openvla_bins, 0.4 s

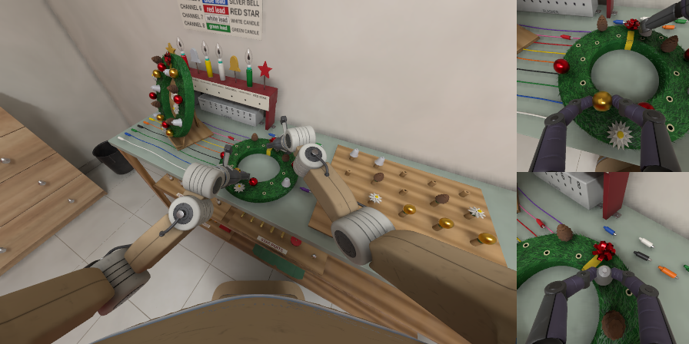R 80 -110 708, -15 -8 99, 98 -15 13, 16, tips 0 -15 145, 0 17 146. L -77 1 611, 18 -8 98, 97 19 -16, 23, tips 0 20 145, 0 -20 146. Base. Head 0 50. Camera 541, 0 -64 -77

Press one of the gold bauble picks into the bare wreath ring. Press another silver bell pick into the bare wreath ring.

128 136 137 128 128 128 2 128 128 128 128 128 128 128 136 138 128 128 128 18 128 128 128 128 128 128 128 128 128 128 128
